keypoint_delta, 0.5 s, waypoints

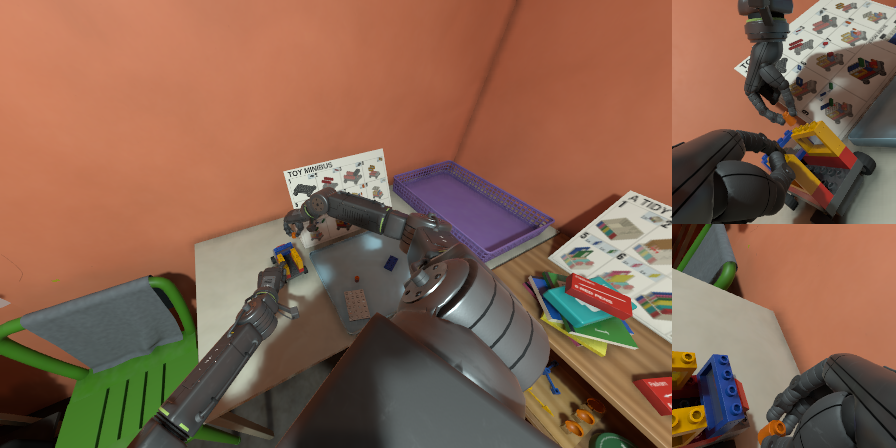R -147 567 545, -10 99 3, -94 -11 32, 9, tips 13 29 105, 20 50 105, 5 50 105, -8 36 47, -18 35 43. L -172 605 381, -3 88 48, 5 48 -88, 0, tips 28 -66 79, 24 -92 102, 4 -34 54, -8 -32 49, -18 -31 46. Base. Head -50 44. Camera 1427, 0 69 72, 100 0 0

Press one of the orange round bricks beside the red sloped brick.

R467529518502496469518501466t501511496i499494498m500495498r500499500l501499501 L498502500501501498502502498t500500501i498510503m500500500r500500500l500500500 B500500500
